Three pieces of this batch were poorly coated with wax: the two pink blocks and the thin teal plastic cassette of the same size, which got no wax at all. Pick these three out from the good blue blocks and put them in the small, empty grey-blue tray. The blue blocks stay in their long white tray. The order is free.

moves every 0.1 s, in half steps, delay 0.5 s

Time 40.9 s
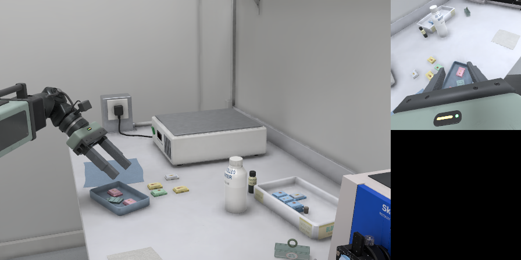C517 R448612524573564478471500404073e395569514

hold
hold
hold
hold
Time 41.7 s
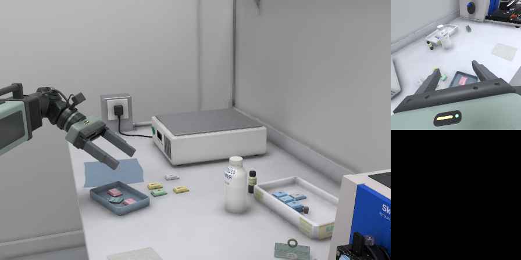C517 R450605524581554476471500404090e392569515

hold
hold
hold
hold
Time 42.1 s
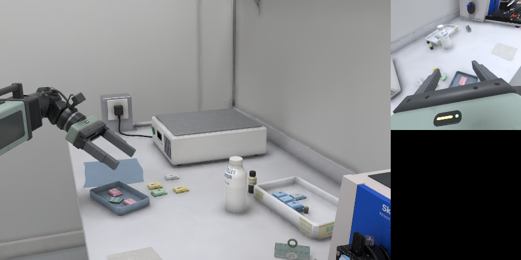C517 R450605524581554476471500404090e392569515

done
